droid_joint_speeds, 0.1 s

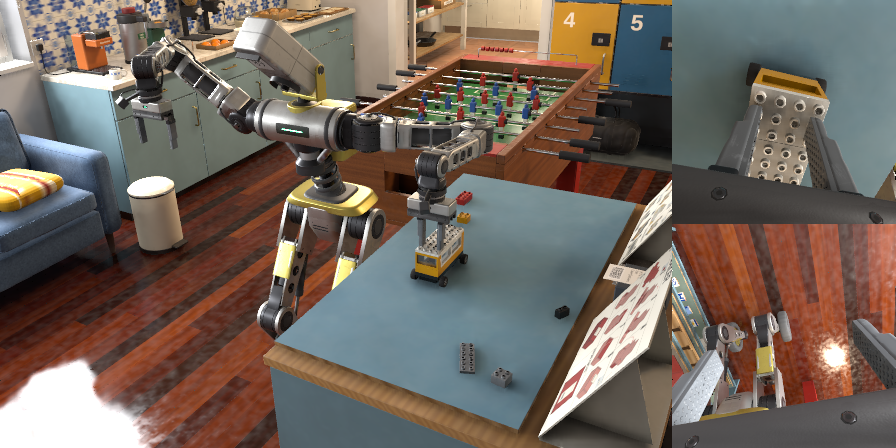R joints -19 133 40 102 -48 92 -144, 375 -275 1140, 0 0 -100, 0 -100 0, 110. L joints 92 112 -86 116 -88 94 3, 246 506 944, 2 0 -100, 0 -100 0, 38. Torso joints 373. Base. Camera 1582 1122 1743, -74 -50 -45, -54 84 -5

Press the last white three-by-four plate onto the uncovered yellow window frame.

[0.01, -0.02, -0.01, 0.01, -0.01, 0.00, 0.00, 0.00, 0.04, 0.00, 0.24, 0.01, 0.10, 0.25, 0.01, 0.66, 0.000, 0.000, 0.000, 0.00]
